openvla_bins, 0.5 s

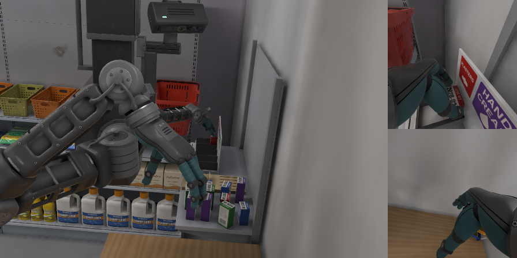R -40 112 741, -6 92 38, 89 22 -39, 96, tips 15 -12 123, 21 106 124, 4 106 125, -13 107 122. L 111 20 2164, 52 79 31, -3 38 -92, 39, tips 15 -10 124, 15 -83 125, 6 -44 73, -10 -40 64. Base. Camera 953, 7 -92 -38

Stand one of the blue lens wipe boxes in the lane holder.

128 128 128 128 128 128 255 128 128 128 128 128 128 128 128 128 128 128 128 114 150 50 127 133 135 104 128 128 128 128 128 128 128 128 129 128 128 129 128 128 128
